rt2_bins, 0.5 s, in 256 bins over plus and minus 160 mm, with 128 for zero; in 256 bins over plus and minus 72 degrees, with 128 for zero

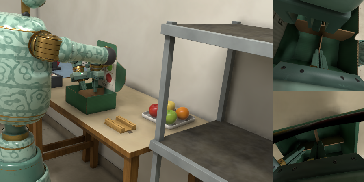R 480 44 893, -1 0 -100, 1 -100 0, 2. L 456 118 863, 1 -53 -85, -100 -2 0, 2. Base. Camera -504 -1470 1472, 62 72 -30, 77 -63 8

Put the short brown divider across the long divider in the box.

0 128 128 102 128 128 128 255 128 128 128 128 128 128 255 128 128 128
